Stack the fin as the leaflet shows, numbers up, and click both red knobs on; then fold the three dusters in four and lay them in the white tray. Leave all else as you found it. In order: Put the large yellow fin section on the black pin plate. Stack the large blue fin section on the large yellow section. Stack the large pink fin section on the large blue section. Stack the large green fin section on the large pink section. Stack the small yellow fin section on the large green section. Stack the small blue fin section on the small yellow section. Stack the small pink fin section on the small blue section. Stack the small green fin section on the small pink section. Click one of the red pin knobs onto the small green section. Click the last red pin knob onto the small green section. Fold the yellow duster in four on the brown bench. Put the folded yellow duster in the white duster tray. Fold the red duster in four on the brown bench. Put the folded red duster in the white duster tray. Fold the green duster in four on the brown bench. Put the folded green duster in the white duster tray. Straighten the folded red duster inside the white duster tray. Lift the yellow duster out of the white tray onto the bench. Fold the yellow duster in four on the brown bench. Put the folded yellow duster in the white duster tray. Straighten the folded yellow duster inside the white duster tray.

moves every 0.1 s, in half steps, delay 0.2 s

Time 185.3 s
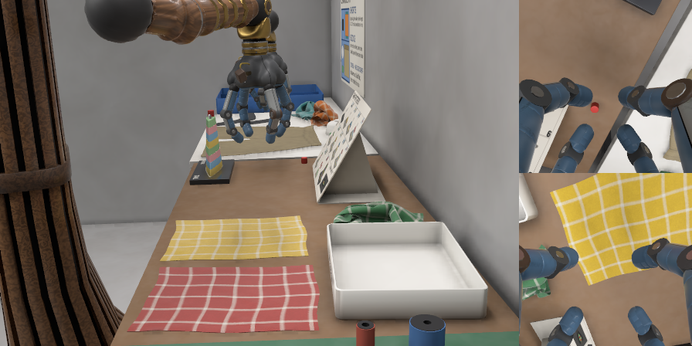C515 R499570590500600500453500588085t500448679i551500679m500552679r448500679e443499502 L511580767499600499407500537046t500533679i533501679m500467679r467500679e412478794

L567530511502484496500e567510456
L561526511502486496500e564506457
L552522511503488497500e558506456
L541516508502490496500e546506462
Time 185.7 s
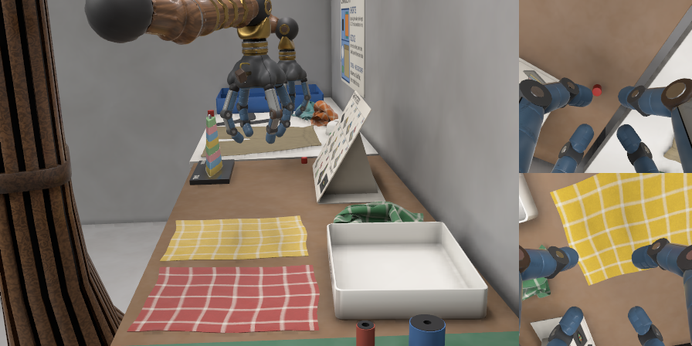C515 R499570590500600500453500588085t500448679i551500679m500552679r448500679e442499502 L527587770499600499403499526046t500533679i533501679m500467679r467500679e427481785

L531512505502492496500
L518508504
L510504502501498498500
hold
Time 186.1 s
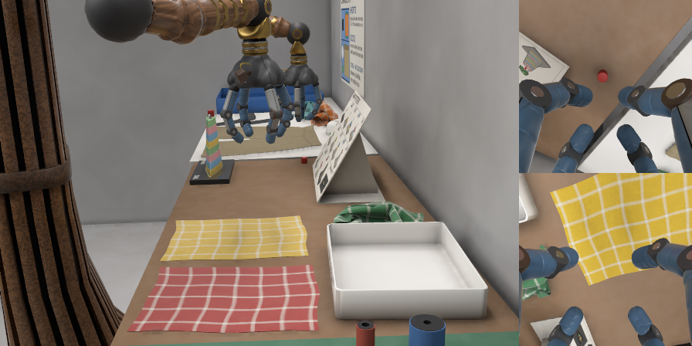C515 R499570590500600500453500588085t500448679i551500679m500552679r448500679e442499502 L536591771500600500402500519046t500533679i533501679m500467679r467500679e437482777

hold
L497500501
hold
hold
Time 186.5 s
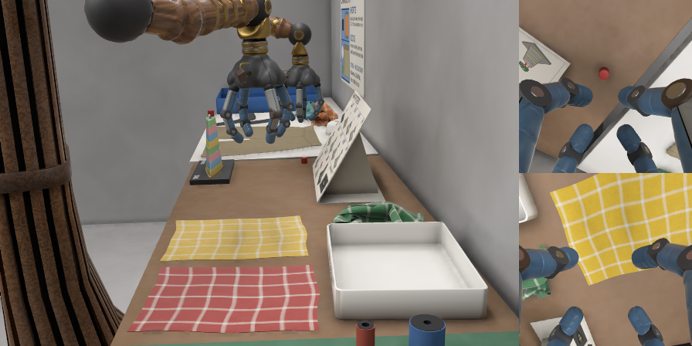C515 R498570590500600500453500588085t500448679i551500679m500552679r448500679e442499502 L537592771500600500402500518046t500533679i533501679m500467679r467500679e439483775

R498508499e505512503 L497506501e509508495
R497522501e505526503 L497520501e509522495
R497536501e505538503 L496536498e508536493
R497546501e505542504 L498546499e510544489
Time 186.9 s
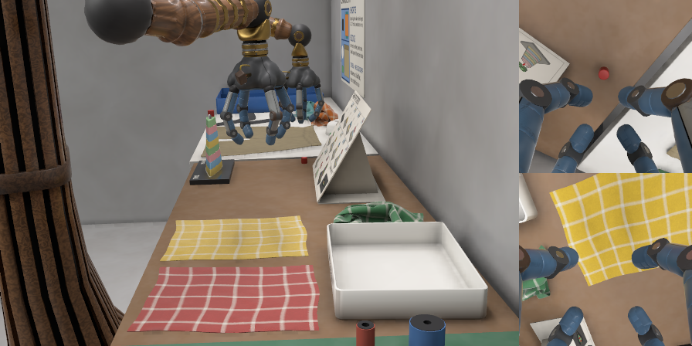C515 R498572590500600500453500588085t500448679i551500679m500552679r448500679e442499502 L537593772500600500402500518046t500533679i533501679m500467679r467500679e439483775

R498548499e503544503 L497548501e509546486
R498542499e503540503 L496540500e506542492
R496536500e505538503 L496534498e507538494
R496532500e505540503 L498532499e507538494
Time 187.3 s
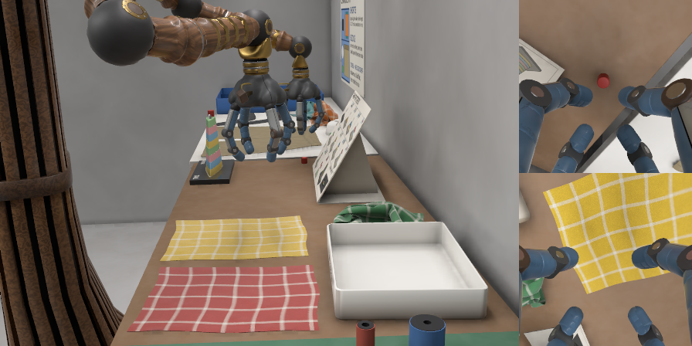C515 R499582590500600500453500588085t500448679i551500679m500552679r448500679e442508502 L537604772500600500402500518046t500533679i533501679m500467679r467500679e439492774

R498536499e505542503 L498536499e508540493
R498540499e505542503 L497538501e508540493
R497536501e505540503 L497534501e507538494
R497524501e508538502 L497524501e504532500
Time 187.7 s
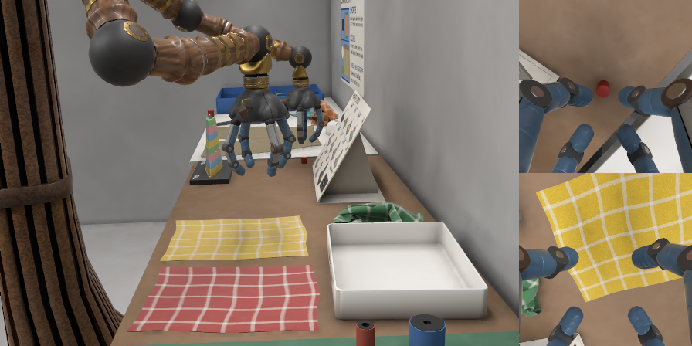C515 R498591590500600500453500588085t500448679i551500679m500552679r448500679e442517502 L537612771500600500402500518046t500533679i533501679m500467679r467500679e439501774

Re508522502 Le504518500
hold
hold
hold
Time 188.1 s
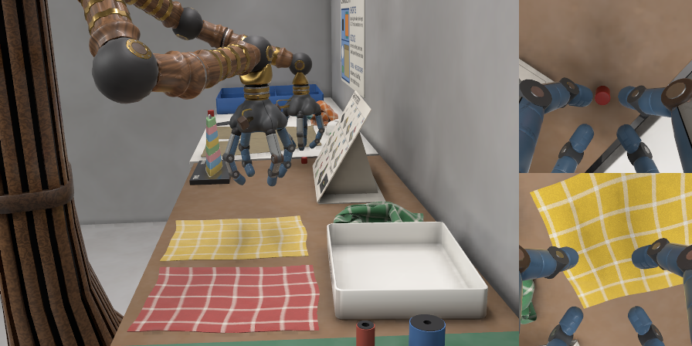C515 R498595590500600500453500588085t500448679i551500679m500552679r448500679e442524502 L537617772500600500402500518046t500533679i533501679m500467679r467500679e439508775

hold
L498502499
L498506499
L499512497
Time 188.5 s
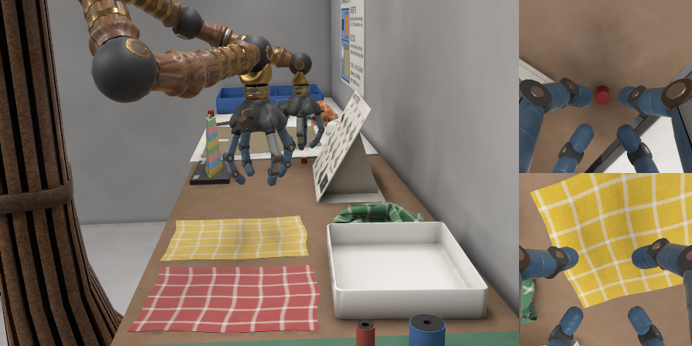C515 R498595590500600500453500588085t500448679i551500679m500552679r448500679e442524502 L537617772500600500402500518046t500533679i533501679m500467679r467500679e439507775

L499518497502498501500
L501524498
L500528500
L500530500
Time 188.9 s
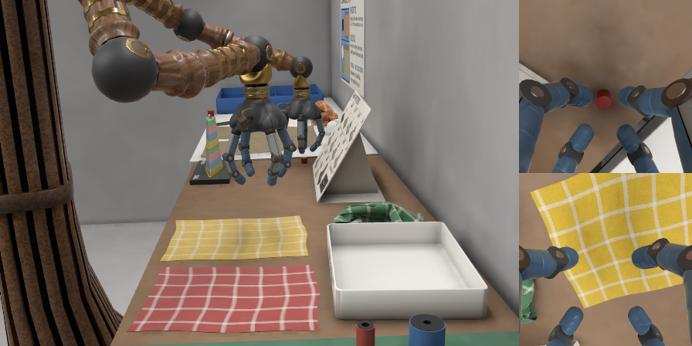C515 R498595590500600500453500588085t500448679i551500679m500552679r448500679e442524502 L537620771500600500401500517046t500533679i533501679m500467679r467500679e440509773

L498530499
L496526500
L497518501
L498512499
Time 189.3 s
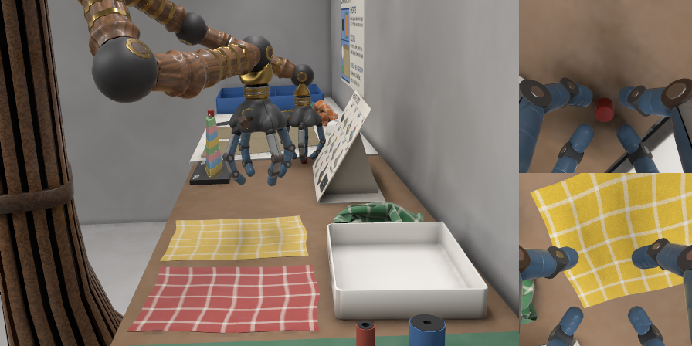C515 R498595590500600500453500588085t500448679i551500679m500552679r448500679e442524502 L537628771500600500401499517046t500533679i533501679m500467679r467500679e442512768

L498506499
L496502498
hold
hold
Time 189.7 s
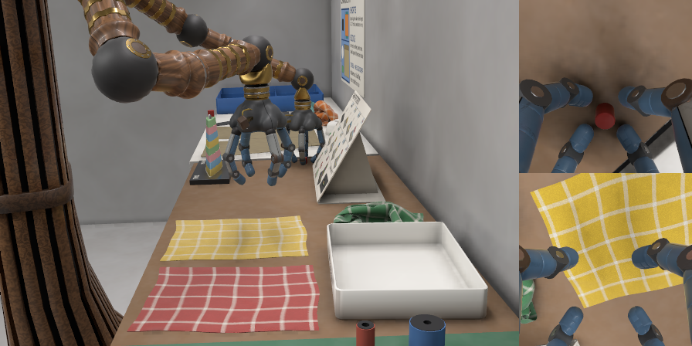C515 R498595590500600500453500588085t500448679i551500679m500552679r448500679e442524502 L538630771500600500401500517046t500533679i533501679m500467679r467500679e443513766

L497498501
Lt500496500i497499500m500503500r502500500
Lt500494500i495499500m500506500r504500500
Lt500494500i495500500
Lt500494500i495500500m500506500r504500501
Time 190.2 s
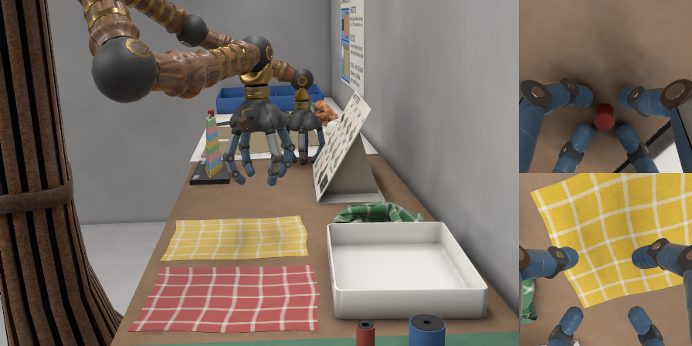C515 R498595590500600500453500588085t500448679i551500679m500552679r448500679e442524502 L537630771500600501401500517043t500531679i532500679m500468679r468500679e443514766

Lt500494500i495500500m500506500r504500501
Lt500494500i495500500m500506500r505500500
Lt500494500i494500500m500506500r506500500
Lt500494499i494500499m500506499r506500499
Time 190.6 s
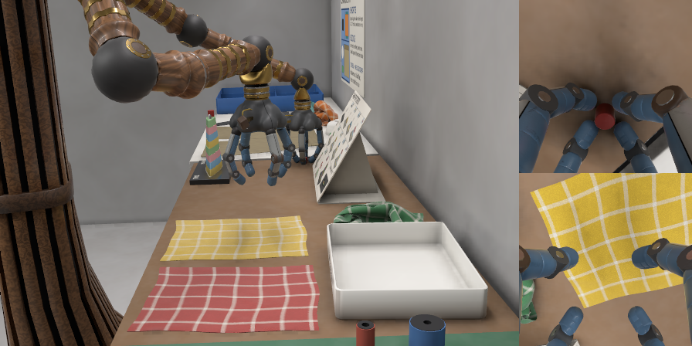C515 R498595590500600500453500588085t500448679i551500679m500552679r448500679e442524502 L537630771500600501401500517028t500523679i526500679m500475679r473500680e443514766

Lt500494500i494500500m500506500r506500500
Lt500499500i495500500m500501500r506500500
Lt500500499i495500500m500501499r505500500
Lt500496498i498500499m500504498r502500499
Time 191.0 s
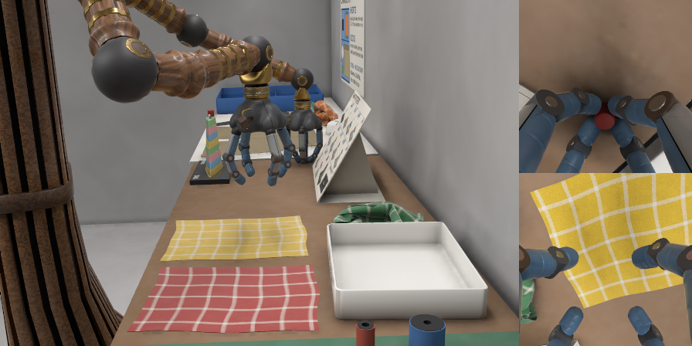C515 R498595590500600500453500588085t500448679i551500679m500552679r448500679e442524502 L538630771500600501401500517018t500518680i520500679m500480680r479500679e443514766

Lt500487494i486500492m500517491r514500492
Lt500479489i474500483m500529483r526500483
Lt500475484i466501476m500537475r534500476
Li468501477
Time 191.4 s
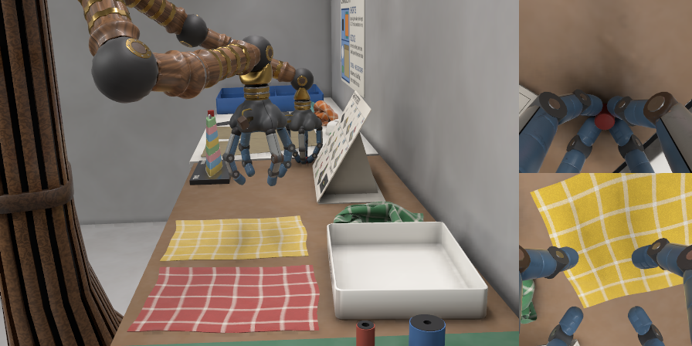C515 R498595590500600500453500588085t500448679i551500679m500552679r448500679e442524502 L537630771500600501401500517016t500516679i517499679m500481679r482500679e443514766

Li469502478m502536476
Lm503535476r533498477
hold
hold
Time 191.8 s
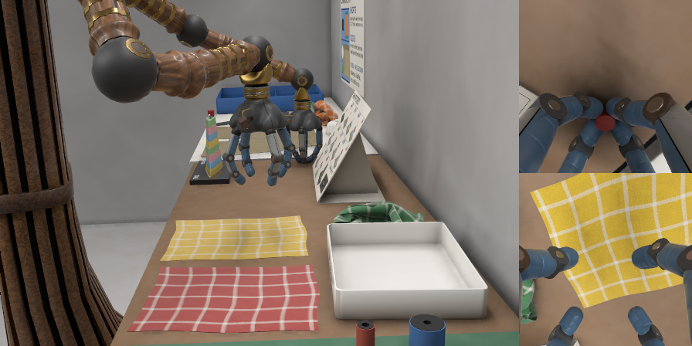C515 R498595590500600500453500588085t500448679i551500679m500552679r448500679e442524502 L537630771500600501401500517013t500515679i516498678m498482679r482501678e443514766

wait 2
L497494501
L496488500i470504479m504535476r533497477
L496476500
L496468500e497484516
